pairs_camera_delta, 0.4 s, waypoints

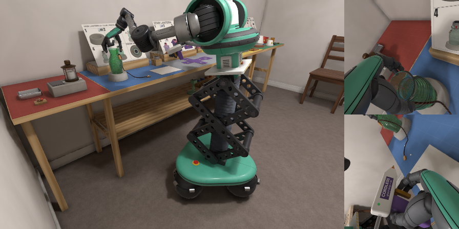R 37 -467 1378, 30 50 -82, -86 52 0, 49, tips 15 15 124, 24 79 126, 7 79 126, -10 41 62, -21 39 56. L -367 -406 1165, 0 87 49, 98 -11 19, 71, tips 15 -6 125, 24 -92 126, 6 -91 125, -10 -40 65, -22 -39 58. Base. Camera 1151, 0 -87 -49

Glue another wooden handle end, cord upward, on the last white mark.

R: position x=+0 y=+0 z=+0 rotation rx=-0.1 ry=+0.0 rz=+0.0 grip=-15 thumb thumb_x=+1 thumb_y=+6 thumb_z=+0 index index_x=+0 index_y=-3 index_z=+0 middle middle_x=+0 middle_y=-4 middle_z=-1 ring ring_x=+0 ring_y=+0 ring_z=-1 little little_x=+0 little_y=+0 little_z=+0 | L: position x=+0 y=+1 z=+1 grip=-17 thumb thumb_x=+0 thumb_y=-8 thumb_z=-1 index index_x=+0 index_y=+13 index_z=+0 middle middle_x=+0 middle_y=+13 middle_z=+0 ring ring_x=+0 ring_y=+0 ring_z=+1 little little_x=+0 little_y=+0 little_z=+1 | base forward=+0 left=+0 turn_left=+0.0
